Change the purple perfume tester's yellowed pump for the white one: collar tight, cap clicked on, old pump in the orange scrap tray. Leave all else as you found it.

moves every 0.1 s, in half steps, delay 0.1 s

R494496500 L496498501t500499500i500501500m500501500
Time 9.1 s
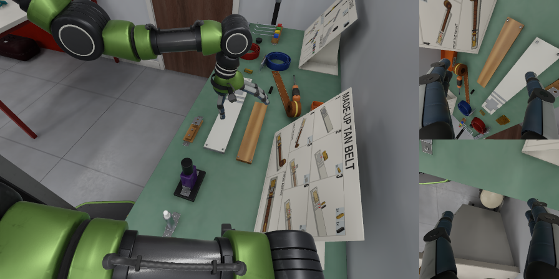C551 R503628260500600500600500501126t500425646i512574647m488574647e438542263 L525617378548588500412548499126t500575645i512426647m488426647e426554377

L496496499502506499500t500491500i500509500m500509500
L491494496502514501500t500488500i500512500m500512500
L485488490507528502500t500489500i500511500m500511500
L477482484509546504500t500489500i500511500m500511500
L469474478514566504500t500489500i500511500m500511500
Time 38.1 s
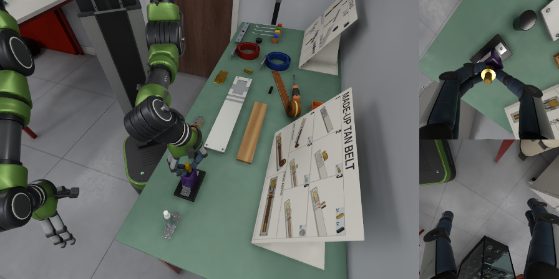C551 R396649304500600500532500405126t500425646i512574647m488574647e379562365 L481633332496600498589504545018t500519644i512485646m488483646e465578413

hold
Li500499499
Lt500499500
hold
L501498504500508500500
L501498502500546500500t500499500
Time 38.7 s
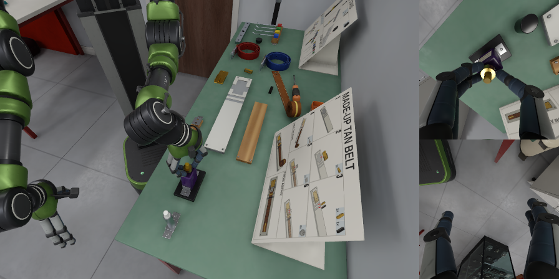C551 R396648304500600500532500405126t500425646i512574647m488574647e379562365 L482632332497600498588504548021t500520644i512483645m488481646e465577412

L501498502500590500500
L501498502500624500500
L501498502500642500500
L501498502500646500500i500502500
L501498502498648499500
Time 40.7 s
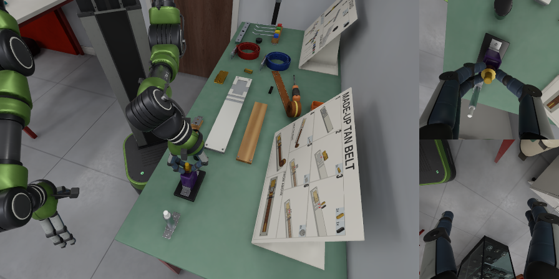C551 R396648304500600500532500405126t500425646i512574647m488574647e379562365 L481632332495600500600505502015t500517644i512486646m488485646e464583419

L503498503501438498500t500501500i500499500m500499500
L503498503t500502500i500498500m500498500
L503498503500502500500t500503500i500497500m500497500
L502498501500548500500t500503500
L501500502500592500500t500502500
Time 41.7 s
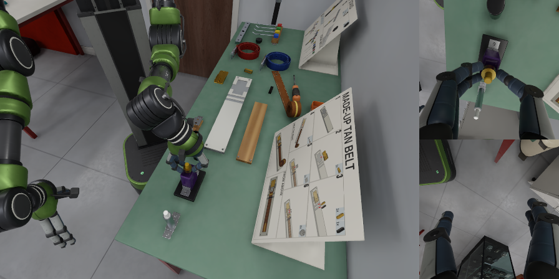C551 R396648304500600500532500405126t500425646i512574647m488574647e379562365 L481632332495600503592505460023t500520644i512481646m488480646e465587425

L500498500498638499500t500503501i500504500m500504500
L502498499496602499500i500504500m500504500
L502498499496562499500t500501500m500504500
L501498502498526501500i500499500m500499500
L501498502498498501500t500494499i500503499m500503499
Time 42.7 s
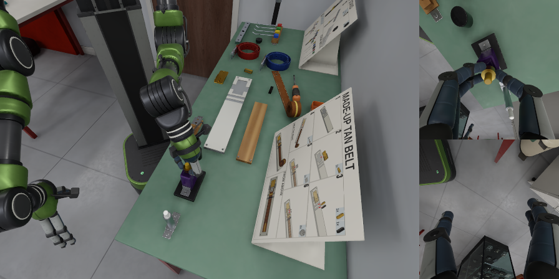C551 R396648304500600500532500405126t500425646i512574647m488574647e379562365 L481632332496600503570505429015t500518644i512486645m488485645e466588429

L501496504499354498500
L501496504501354498500t500485494i500511496m500513496
L501496504501360498500t500488496i500508497m500510497
L503496503501396498500t500496499i500503499m500503499
L503496503501438498500t500501500i500499500m500499500
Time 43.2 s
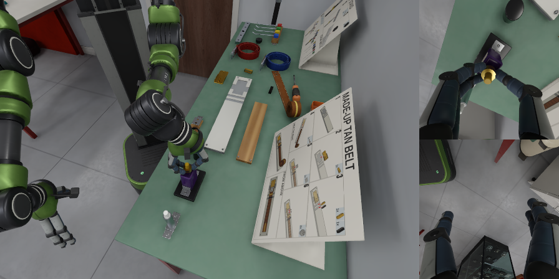C551 R396648304500600500532500405126t500425646i512574647m488574647e379562365 L481632332495600499598505521015t500518644i512486645m488485646e464581416

Lt500502500i500498500m500498500
L502498501502502499500t500503500i500498500m500498500
L502498499500548500500
L500500500500592500500t500501500m500499499
L501498502500624500500t500499499
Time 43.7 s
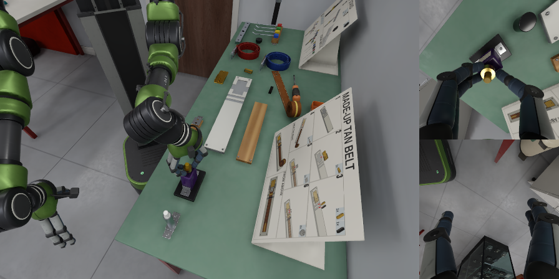C551 R396649304500600500532500405126t500425646i512574647m488574647e379562365 L482632332496600499594504534022t500521644i512483646m488482646e464580415

L501498504500638500500t500498500
L501498502499644498500
L501498502498646499500
L501498502498646499500
L501498502498638499500t500503501i500502501m500501501
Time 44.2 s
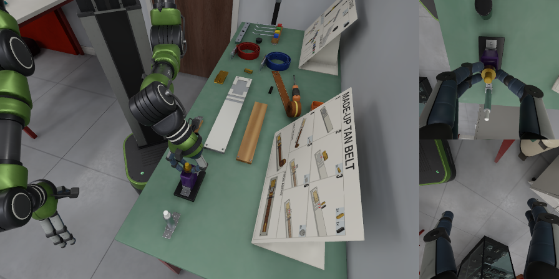C551 R396648304500600500532500405126t500425646i512574647m488574647e379562365 L481632332496600504581505442021t500520644i512483646m488481645e465588427

L500498500496602499500i500503501m500502501
L502498499496562499500
L500498500498528501500m500504501
L501498502t500498500i500502499m500501500
Lt500492498i500507497m500505498
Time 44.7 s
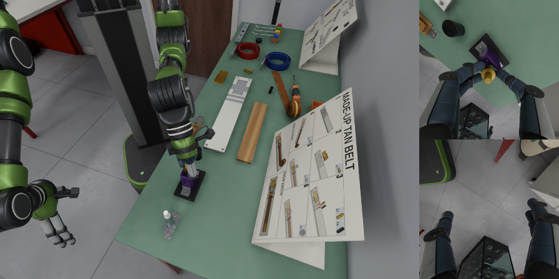C551 R396648304500600500532500405126t500425646i512574647m488574647e379562365 L481632332499600504539504408022t500523645i512484647m488483647e467590431

Lt500485495i500512495m500509496
Lt500483493i500515494m500512495
hold
Lt500485494i500515494m500513495
L501496502
hold
L501494502i500515494
Lt500491497i500511496m500509497
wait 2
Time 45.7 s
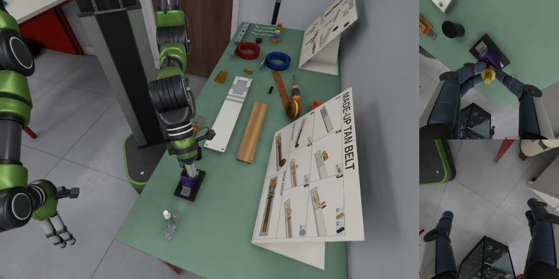C551 R396649304500600500532500405126t500425646i512574647m488574647e379562365 L481632332498600504538505407015t500518644i512486646m488485646e467590431

L501496502500456500500t500488495i500513495m500511496
L502496501500410500500
L503496503500372500500t500487495i500513495
L503496503499358498500t500486495i500514495m500512496
L503496503499352496500t500485494i500515494m500513495
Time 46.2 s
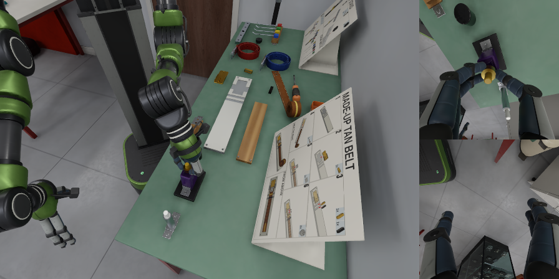C551 R396649304500600500532500405126t500425646i512574647m488574647e379562365 L481632332495600504575506435015t500518644i512486646m488485646e466588428

L501496504499350496500
L501494504499350496500
L503494503499358498500t500489496i500511496m500509497
L503494503501394498500t500496499i500504499m500503499
L503496503501438498500t500501500i500499500m500499500
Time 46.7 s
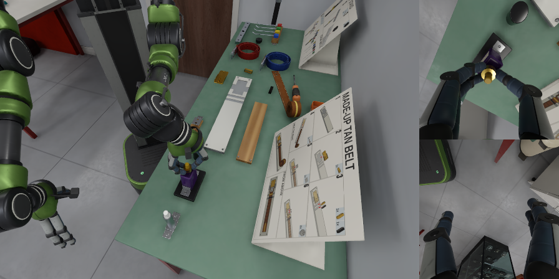C551 R396649304500600500532500405126t500425646i512574647m488574647e379562365 L481632332495600498595505530015t500518644i512486646m488485646e464581416

Lt500502500i500498500m500498500
L502496501500502500500t500503500i500497500m500497500
L502498501500548500500t500503500
L502498499501592502500t500502500i500499499
L500500500500624500500t500499500
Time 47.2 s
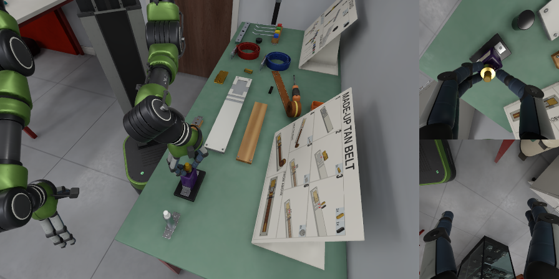C551 R396649304500600500532500405126t500425646i512574647m488574647e379562366 L482632332496600499594504534023t500521644i512482647m488481646e465578413

L501498502500640500500i500500499
L499498502498644499500
L501498502498646499500i500497500m500498500
L501498502498646499500t500501500i500496500
L501498502498638499500t500503501i500503500m500504500
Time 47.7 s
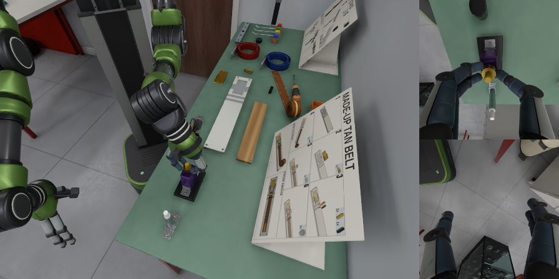C551 R396648304500600500532500405126t500425646i512574647m488574647e379562365 L481632332496600504575505434023t500520644i512480646m488480646e465588427

L500498500496602499500
L502498499496562499500i500504500
L502498501498526501500i500499500m500499500
L502498501500498500500t500495499i500502499m500503499
L501498504500452500500t500488496i500507497m500508497
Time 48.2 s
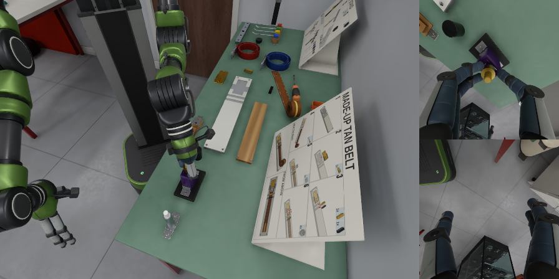C551 R396648304500600500532500405126t500425646i512574647m488574647e379562365 L481632332499600504538504408023t500523645i512482646m488483647e467590431

L501498504500408500500t500482493i500513495m500514494
L501498504500376500500t500485494i500512496m500514495
L501496502499360498500t500488495i500508497m500512495
L501496502499356498500t500486495i500509497m500513496
L501496502499354498500
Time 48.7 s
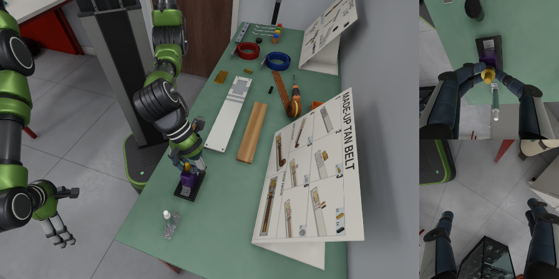C551 R396648304500600500532500405126t500425646i512574647m488574647e379562365 L481632332495600503588505453015t500518643i512486645m488485646e465587426

L501496504499354498500t500485494i500510496m500513495
L501496504499360498500t500489496i500508497m500510496
L503496503501396498500t500496499i500503499m500504499
L502496501501436498500t500501500i500499500m500499500
L502496501502474499500t500502500i500498500m500498500
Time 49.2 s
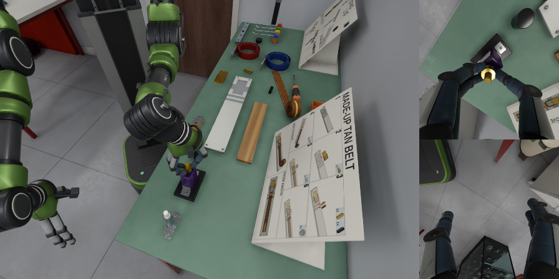C551 R396649304500600500532500405126t500425646i512574647m488574647e379562365 L481632332496600498592505540016t500518644i512485645m488484646e465579414

L502496501502502499500t500503500i500498500m500498500
L502498501500548500500
L501498502500592500500t500501500
L501500502500624500500t500499500
L501498502500638500500i500501499
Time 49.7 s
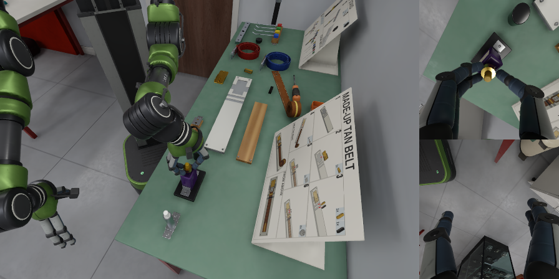C551 R396649304500600500532500405126t500425646i512574647m488574647e379562365 L482632332495600499598505518022t500521644i512482646m488482646e464580415

L501498502499644498500
L501498502498646499500
L501498502498646499500
L501498502498638499500t500503501i500500502m500504500
L500498500498604499500i500501502
